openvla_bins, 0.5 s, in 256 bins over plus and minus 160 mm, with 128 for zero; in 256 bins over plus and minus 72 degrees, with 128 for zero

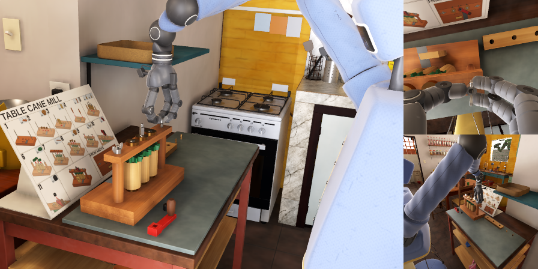R -123 -40 1257, -4 95 32, 52 -25 81, 6, tips 0 -17 159, 15 11 160, -15 12 160. Base. Camera 573, 6 -95 -32

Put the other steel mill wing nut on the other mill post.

129 129 129 128 128 128 0 128 127 129 128 128 129 128 129 129 128 128 128
